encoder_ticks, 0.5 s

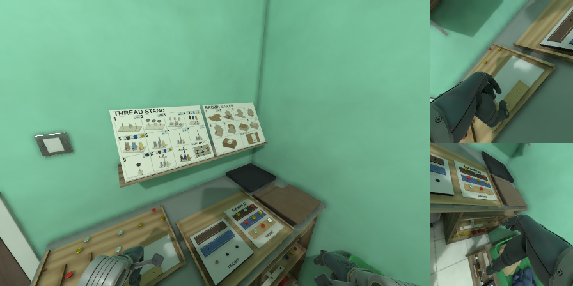R joints 93 15 -55 135 22 -102 -3, 345 -363 107, 5 -4 -100, 95 -31 6, 96, tips 15 -12 123, 21 106 124, 4 106 125, -13 107 122, -28 104 102. L joints 53 22 -62 117 5 -93 26, 459 211 54, 0 0 -100, -98 -18 0, 8, tips 18 -31 106, 18 -64 108, 7 -44 74, -10 -40 66, -21 -39 59. Torso joints 532. Base. Camera 125 -10 636, 94 -10 -33, -10 -99 0
3105,2222,1417,3583,2300,893,2008,96,15,-12,123,21,106,124,4,106,125,-13,107,122,-28,104,102,2647,2300,1339,3384,2110,994,2346,8,18,-31,106,18,-64,108,7,-44,74,-10,-40,66,-21,-39,59,532,0,0,2048

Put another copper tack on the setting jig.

3105,2220,1415,3582,2298,894,2006,96,15,-12,123,21,106,124,4,106,125,-13,107,122,-28,104,102,2831,2286,1403,3364,2154,1020,2240,8,18,-30,106,18,-64,108,7,-44,74,-10,-40,65,-21,-39,59,533,0,0,2048
